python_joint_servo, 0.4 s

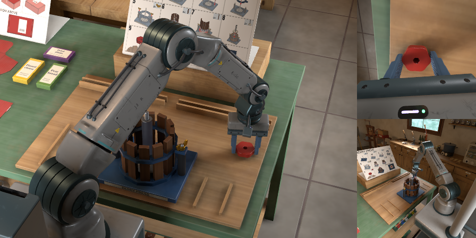R joints 20 54 -12 86 14 42 -53, 578 -272 29, 0 0 -100, -27 96 0, 54. Torso joints 545. Base. Camera -614 -482 1186, 71 25 -66, 33 -94 1
arm.servo_j([0.352, 0.941, -0.203, 1.496, 0.251, 0.729, -0.932])
arm.gripper.move(0.054)
torso.move(0.545)
base.move(0.000, 0.000, 0.000)

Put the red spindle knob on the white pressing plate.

arm.servo_j([0.341, 0.897, -0.209, 1.527, 0.246, 0.742, -0.922])
arm.gripper.move(0.046)
